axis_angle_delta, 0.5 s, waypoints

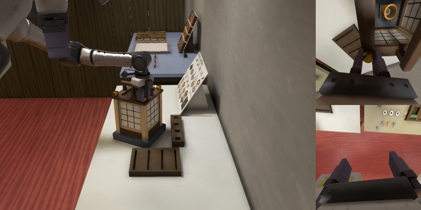R 319 -227 689, 0 0 -100, 9 -100 0, 94. L 542 369 270, 0 0 -100, 76 65 1, 26. Base. Camera 435 -863 854, 12 88 -45, 99 -15 -2

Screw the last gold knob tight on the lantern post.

right position: 0.0 0.0 0.0; rotation: 0.27 -0.34 -0.90 0.6
left position: -0.1 -0.1 0.0; rotation: -0.01 0.01 -1.00 69.4; gripper: 1.5
base: 0.0 0.0 0.0
